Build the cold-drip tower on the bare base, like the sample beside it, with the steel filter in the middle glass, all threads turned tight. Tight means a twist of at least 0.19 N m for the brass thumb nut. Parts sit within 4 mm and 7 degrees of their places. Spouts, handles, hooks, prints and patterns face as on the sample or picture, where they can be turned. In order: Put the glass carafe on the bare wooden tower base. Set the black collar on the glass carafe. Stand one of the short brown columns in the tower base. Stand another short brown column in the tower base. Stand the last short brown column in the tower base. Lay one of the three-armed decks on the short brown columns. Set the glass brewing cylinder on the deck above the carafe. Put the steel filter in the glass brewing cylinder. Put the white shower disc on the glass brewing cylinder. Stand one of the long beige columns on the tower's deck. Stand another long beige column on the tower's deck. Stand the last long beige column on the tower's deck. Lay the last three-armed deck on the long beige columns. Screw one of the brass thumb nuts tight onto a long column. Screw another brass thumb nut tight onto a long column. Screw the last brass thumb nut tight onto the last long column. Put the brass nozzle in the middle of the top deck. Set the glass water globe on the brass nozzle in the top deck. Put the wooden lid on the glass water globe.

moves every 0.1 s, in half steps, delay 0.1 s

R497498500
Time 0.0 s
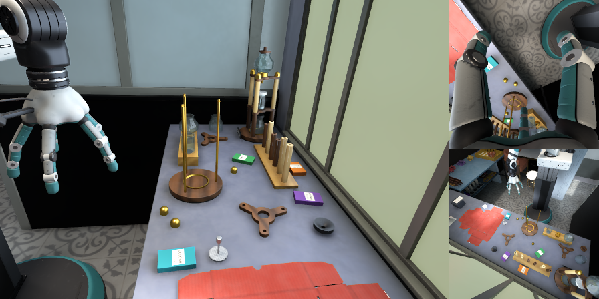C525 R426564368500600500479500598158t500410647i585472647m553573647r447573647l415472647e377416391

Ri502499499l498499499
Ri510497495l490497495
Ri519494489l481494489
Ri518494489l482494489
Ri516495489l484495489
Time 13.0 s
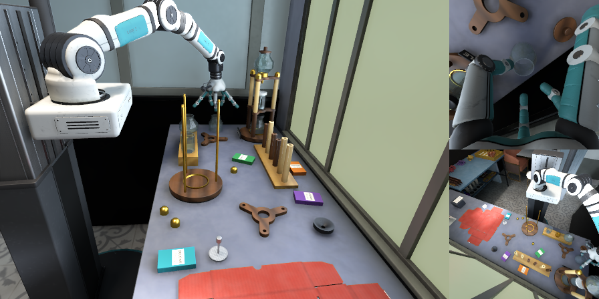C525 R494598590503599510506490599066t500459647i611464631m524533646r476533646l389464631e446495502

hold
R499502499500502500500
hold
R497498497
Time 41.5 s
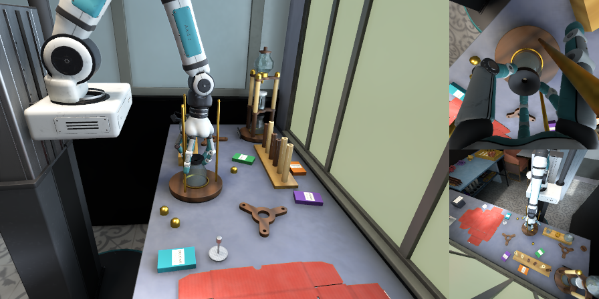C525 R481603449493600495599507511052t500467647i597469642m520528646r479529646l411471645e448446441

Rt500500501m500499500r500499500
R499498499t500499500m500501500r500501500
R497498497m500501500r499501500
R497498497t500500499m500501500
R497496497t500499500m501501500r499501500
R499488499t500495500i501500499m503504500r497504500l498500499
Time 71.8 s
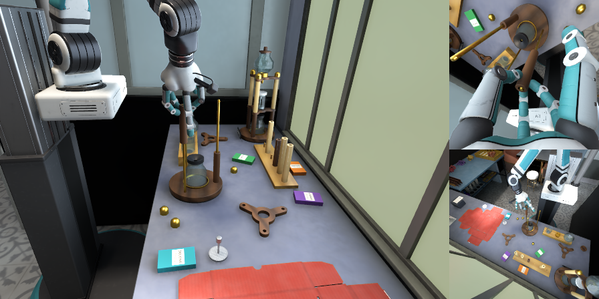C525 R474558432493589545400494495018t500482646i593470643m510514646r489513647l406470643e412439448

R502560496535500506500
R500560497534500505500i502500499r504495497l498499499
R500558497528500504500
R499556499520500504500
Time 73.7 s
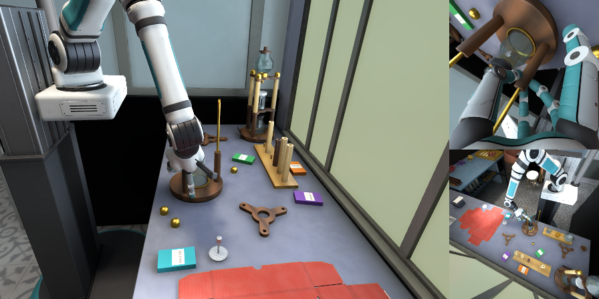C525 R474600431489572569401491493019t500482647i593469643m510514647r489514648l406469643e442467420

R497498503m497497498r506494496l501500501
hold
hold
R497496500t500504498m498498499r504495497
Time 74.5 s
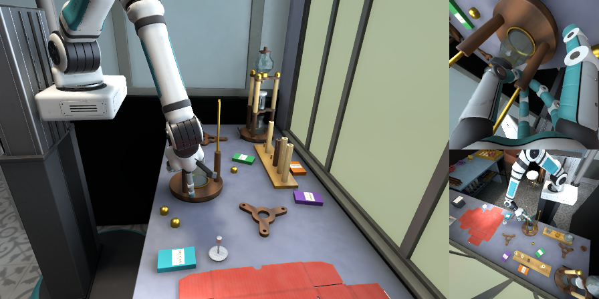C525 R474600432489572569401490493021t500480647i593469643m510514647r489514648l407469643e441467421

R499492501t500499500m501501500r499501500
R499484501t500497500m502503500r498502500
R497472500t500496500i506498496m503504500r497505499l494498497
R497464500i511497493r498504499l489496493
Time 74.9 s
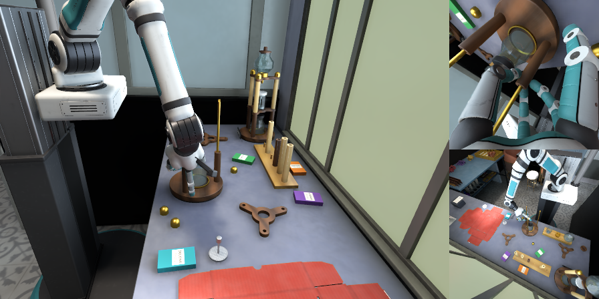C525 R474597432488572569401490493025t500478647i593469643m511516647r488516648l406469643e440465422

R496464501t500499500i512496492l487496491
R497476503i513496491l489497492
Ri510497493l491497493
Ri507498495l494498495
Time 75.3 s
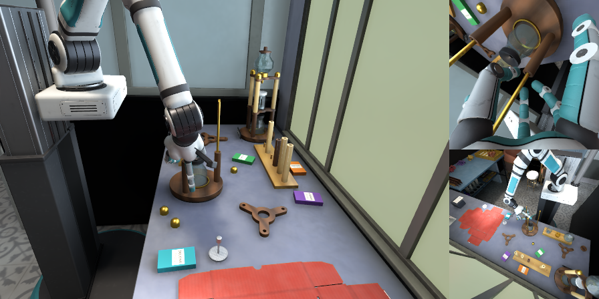C525 R474592432489572569401490493031t500476647i607465634m513519647r486519647l392465633e438461424

Ri503499497
R499496499t500499500i501500499m501501500
R499484493t500498500m501502500r499501500
R501468486l499500499
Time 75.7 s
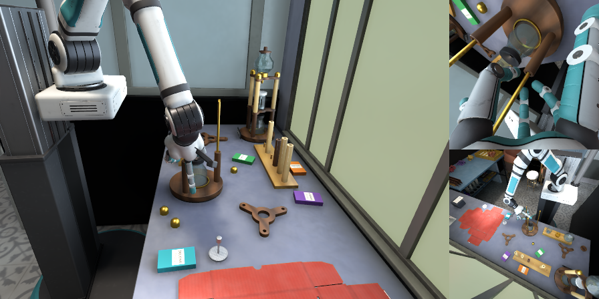C525 R474591432488572569401490493032t500476647i610464632m514519647r486519647l388464630e437461424

R503446476499498499500i504499496m501501500
R504428469499496496500
R513408467496492490500
R524400470494486487500l498499498
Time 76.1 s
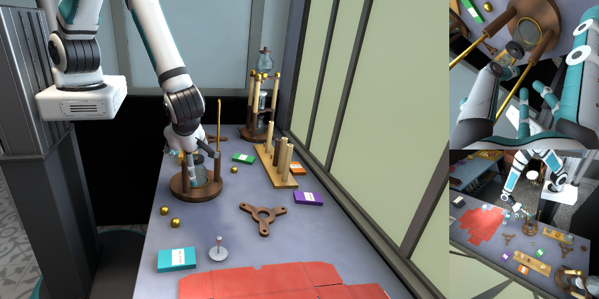C525 R475581427489572568401492492035t500474647i611464631m515521647r485520647l389464631e433457426

R540408488492484485500
R558424507492484485500
R576446531492480483500l499500499
R592464551490476480500
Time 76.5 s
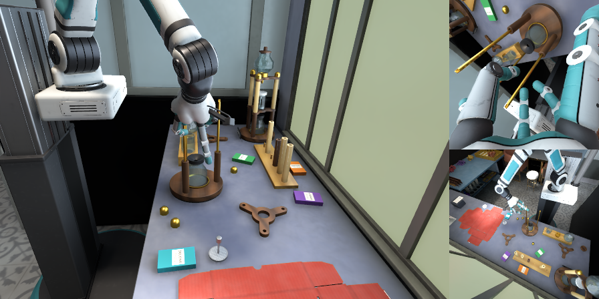C525 R484562423490577563402502482035t500474647i611464631m515521647r485520647l387463629e428450433

R600478566488472478500
R603486572489470475500
R601490576489468475500
R598490581486466475500
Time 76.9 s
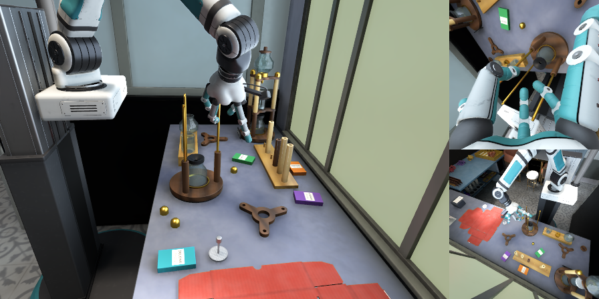C525 R505557436490584554409514461035t500474647i611464631m515521647r485520647l387464629e434450441

R592490587486464475500
R586488592486464475500
R577488597484462477500
R570488604484460479500
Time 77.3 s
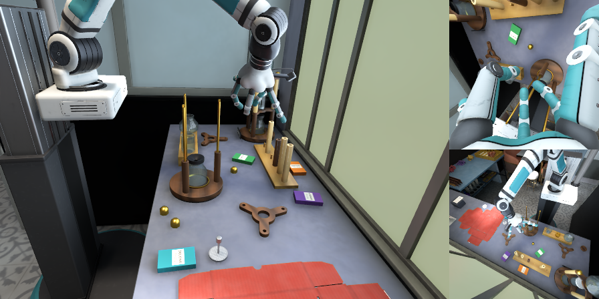C525 R527555456493591541428523434035t500474647i611464631m515521647r485520647l387464629e443454453

R562488611483460481500
R555490615484460482500
R545490618484460482500
R536490621484460485500
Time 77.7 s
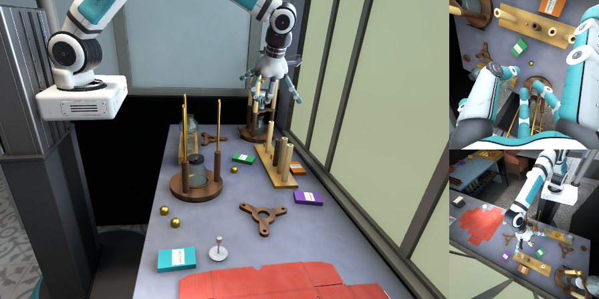C525 R541553480495596527455521413035t500474647i611464631m515521647r485520647l387464629e449458465

R530488623484462488500
R528490623485464489500
R526494622486464491500
R525502620488466492500
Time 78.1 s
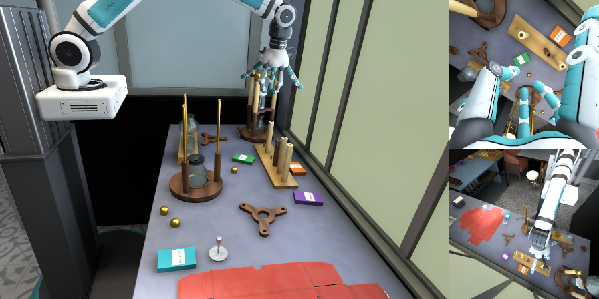C525 R548552506497599513483513402035t500474647i611464631m515521647r485520647l387464629e454465479

R523520606489472494500
R518542589490476495500
R512568564492478497500
R508586541492480497500
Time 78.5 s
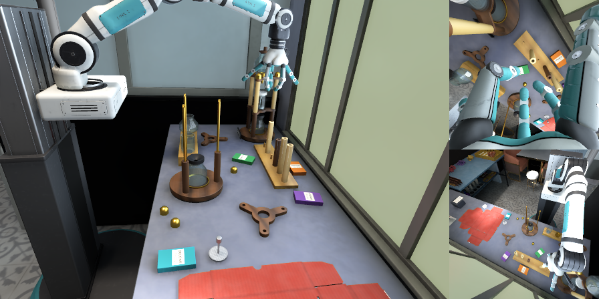C525 R553558528499600504504504400035t500474647i611464631m515521647r485520647l387464629e460479491

R505590520494486497500
R501580507497492497500
R497560500499496499500
R497538497
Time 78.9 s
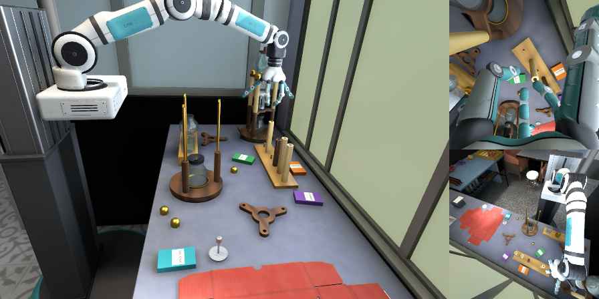C525 R554577532500600500513500401035t500474647i611464631m515521647r485520647l387464629e463487495

R497516497
R497504497
hold
hold
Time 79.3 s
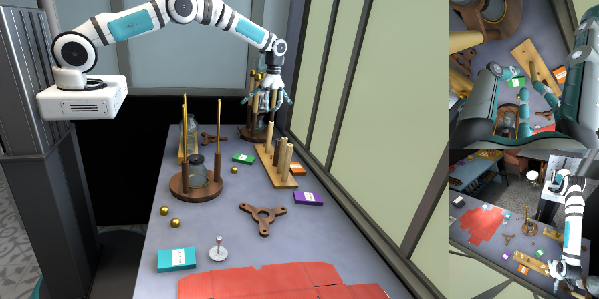C525 R554580532500600500514500401035t500474647i611464631m515521647r485520647l387464629e463488495

hold
hold
R497498494
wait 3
B500499500
B499492500
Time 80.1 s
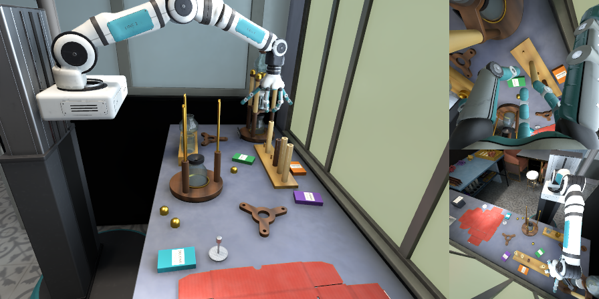C525 R554580532500600500514500401035t500474647i611464631m515521647r485520647l387464629e463487495

B498479500
B497464500
B496451500
R499496493 B496443499
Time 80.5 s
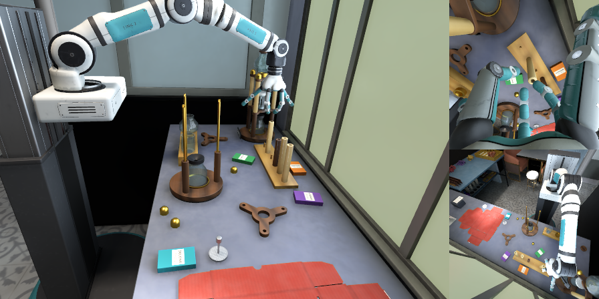C525 R555580525500600499514499401035t500474647i611464631m515521647r485520647l387464629e464487486

B495441499
B495443499
B496450500
B497460500
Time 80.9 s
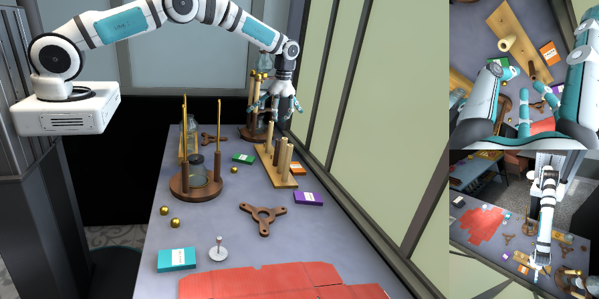C525 R558580499500600500513500401035t500474647i611464631m515521647r485520647l387464629e467487462

B498473500
B499488500
hold
hold
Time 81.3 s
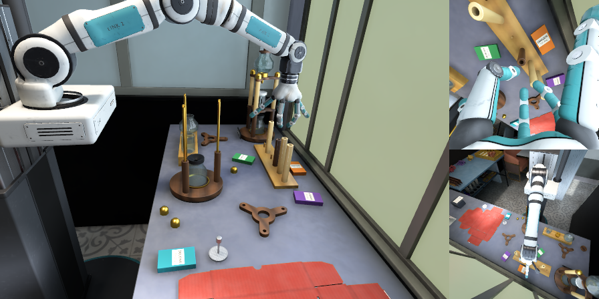C525 R560580486500600500513500401035t500474647i611464631m515521647r485520647l387464629e469487449

hold
hold
hold
R497500497500488500500 B500500500
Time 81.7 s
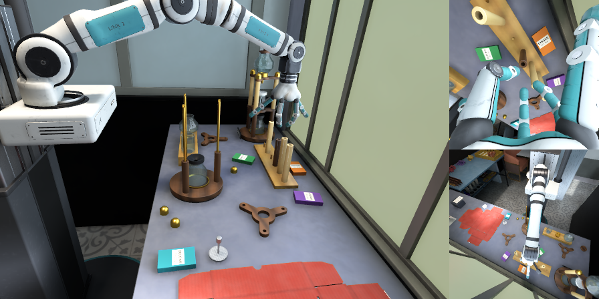C525 R560580487500600500513500401035t500474647i611464631m515521647r485520647l387464629e469487450

R497502500500478500500
R497502500500474500500
R499502499500472500500
R499502499500466500500
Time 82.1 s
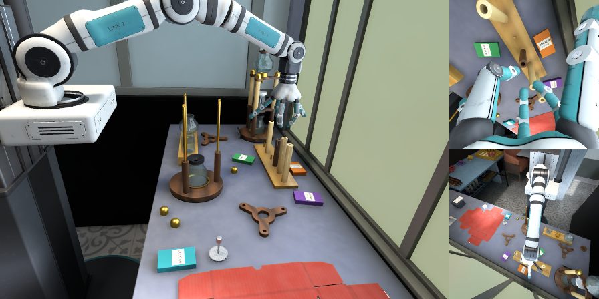C525 R560581487500600500529500404035t500474647i611464631m515521647r485520647l387464629e469488450

R499502499500460500500
R497502500500458500500
R497502497500456500500
R497502497500458500500
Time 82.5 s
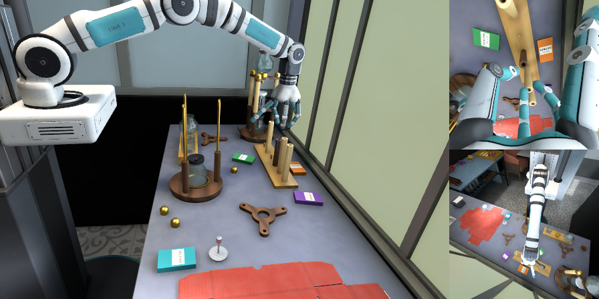C525 R560582488500600499555499417035t500474647i611464631m515521647r485520647l387464629e469488451

R499502499500460500500
R497502500501460501500
R497502500501460501500
R497500497501462499500
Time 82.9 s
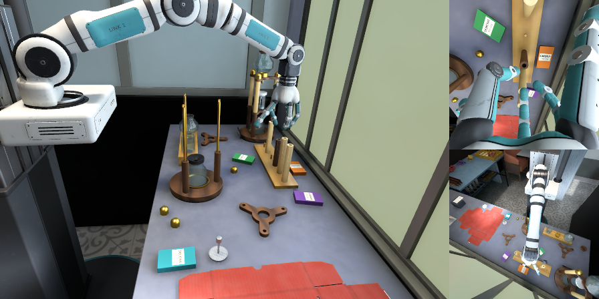C525 R559583488500600500578500437035t500474647i611464631m515521647r485520647l387464629e470489451

R499500499501462499500
R497500497500464500500
R497502497500464500500
R499502499500464500500
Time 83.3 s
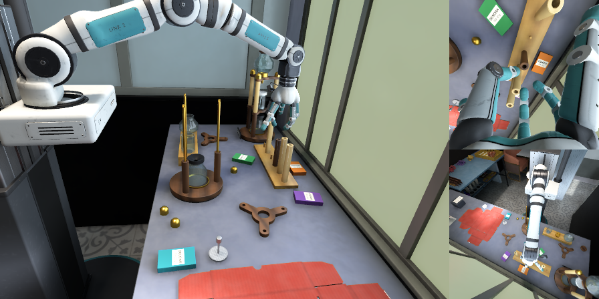C525 R559584488500600500592500461035t500474647i611464631m515521647r485520647l387464629e469489451

R499502499500466500500
R497502497500466500500
R497500497500468500500
R499500499500468500500
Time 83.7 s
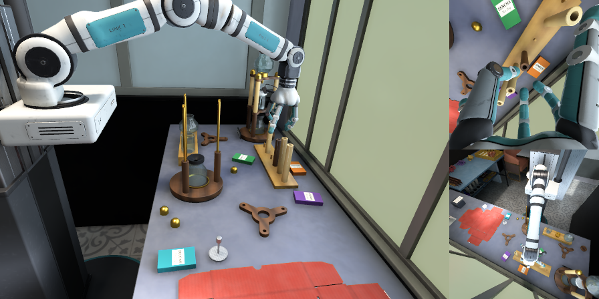C525 R559584488500600500599500486035t500474647i611464631m515521647r485520647l387464629e470489451

R499502499500468500500
R497504500500470500500
R497506497500474500500
R497508497500482500500
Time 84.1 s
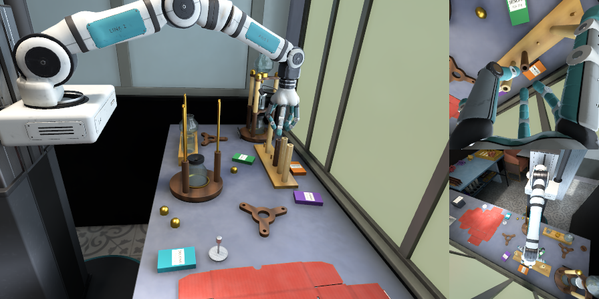C525 R559585488500600500600500509035t500474647i611464631m515521647r485520647l387464629e470490451

R497512497501488499500
hold
R499500499500498500500
hold
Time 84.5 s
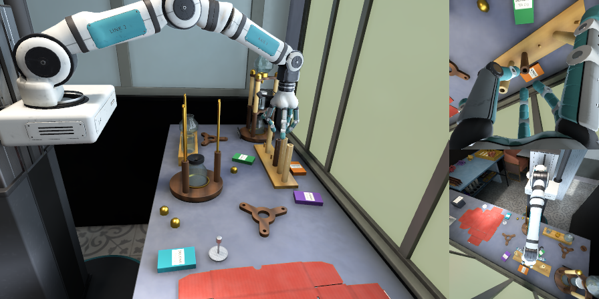C525 R559588488500600500599500517035t500474647i611464631m515521647r485520647l387464629e470490451

hold
R499508499
R499518499
R497532500
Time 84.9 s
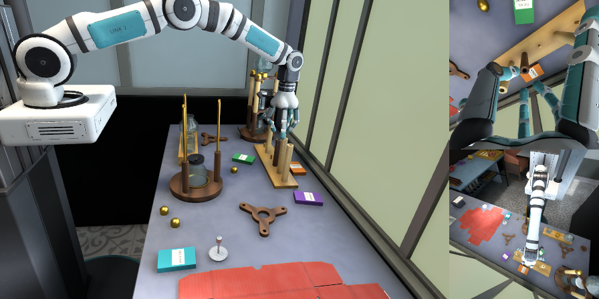C525 R559589488500600500599500517035t500474647i611464631m515521647r485520647l387464629e471492451

R497538500
R497544500
R499538499
R497532497
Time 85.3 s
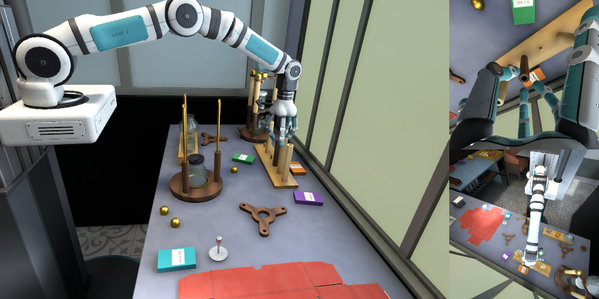C525 R559598489500600500599500517035t500474647i611464631m515521647r485520647l387464629e472497452

R497520497
R497510497
hold
hold
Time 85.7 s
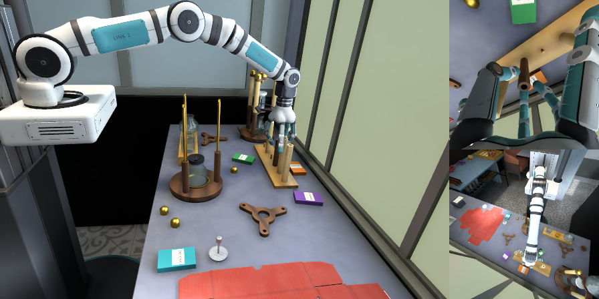C525 R559602489500600500599500517035t500474647i611464631m515521647r485520647l387464629e472499452

hold
R500498497t500504500i502499498m498497500r503496500
Rt500506500m497496500r504495500
R500500497m497496500
Rt500506500m497495500r504495500
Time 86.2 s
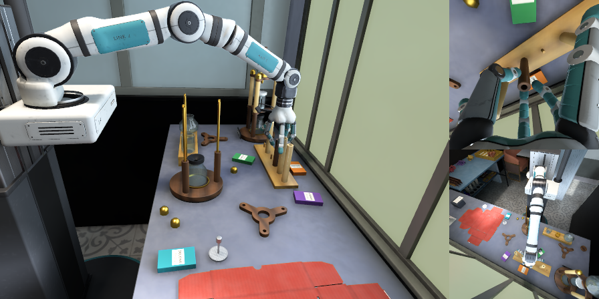C525 R559602489500600500599500517026t500479647i612464630m513518647r488517647l387464629e473499452

Rt500506500m497495500r504495500
Rt500506500m497495500r504495500
Rt500501499m496495499r501498499
Rt500504497i500500499m497497498r503496497l501500501
